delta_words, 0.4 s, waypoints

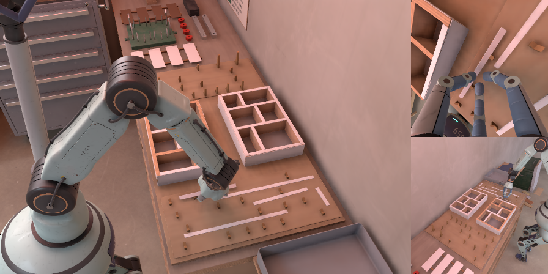R 9 1025 749, -11 90 41, 23 43 -87, 15, tips 0 -15 147, 14 8 146, -13 8 147. Base. Camera 1079, 0 72 70, 100 0 0

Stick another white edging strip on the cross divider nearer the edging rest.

R left 3 down 17 away 12 tipaway 0 open 1t500500500i500500500m500500500 B500500500
